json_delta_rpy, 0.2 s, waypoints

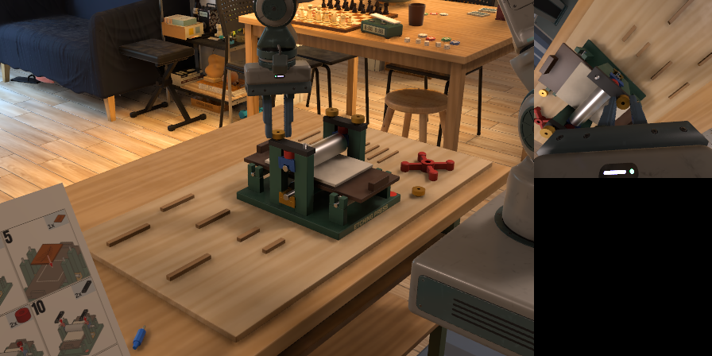R 533 78 175, -1 1 -100, 65 76 0, 23. Base. Camera -226 936 615, 61 -67 -42, -74 -67 -2

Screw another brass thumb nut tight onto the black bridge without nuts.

{"arm": {"position": {"x": 2.8, "y": 0.6, "z": 0.2}, "rotation": {"roll": -0.3, "pitch": -0.4, "yaw": -31.0}, "grip": 0.00}}
